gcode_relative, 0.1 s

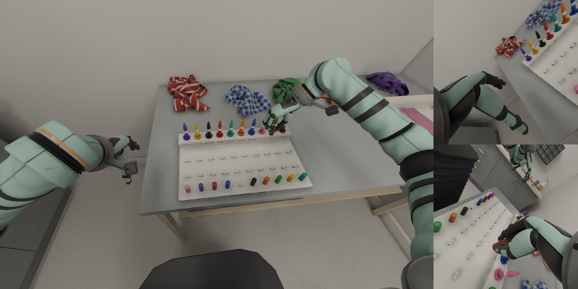R 502 -254 147, -1 1 -100, 4 100 1, 8, tips 12 29 105, 20 50 105, 5 51 105. L 399 169 177, 0 0 -100, -100 0 0, 81, tips 13 10 103, 18 -89 104, 3 -90 105. Base. Camera 151 -11 540, 61 -9 -79, -13 -99 2

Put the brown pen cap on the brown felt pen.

T1 G91 G1 X18.4 Y-20.2 Z3.2 A0.0 B0.0 C0.0 S0.0
